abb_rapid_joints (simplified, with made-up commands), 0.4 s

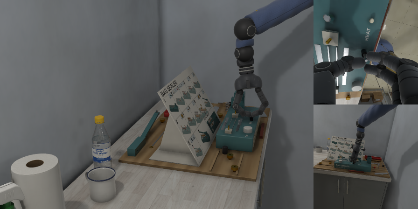R joints 106 51 -124 111 -68 16 -56, 633 -327 96, -23 12 -97, -90 -40 17, 0, tips 0 -12 158, 15 10 161, -15 7 159. Torso joints 829. Base. Camera 119 1112 657, 54 -78 -32, -83 -56 -3
MoveAbsJ [106.1,51.1,-124.2,110.8,-68.1,16.4,-55.8], v10, fine, tool0;
g_MoveTo 0.0;
Set_thumb [0.0,-12.0,158.3];
Set_index [15.2,10.0,160.6];
Set_middle [-15.2,7.2,159.2];
Set_torso [829.0];
Set_base [0.0,0.0,0.0];

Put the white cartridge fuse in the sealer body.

MoveAbsJ [106.1,51.1,-124.2,110.7,-68.1,16.4,-55.9], v10, fine, tool0;
g_MoveTo 11.7;
Set_thumb [0.0,-17.7,158.3];
Set_index [15.2,17.2,159.5];
Set_middle [-15.2,16.0,159.2];
Set_base [0.1,0.1,0.0];
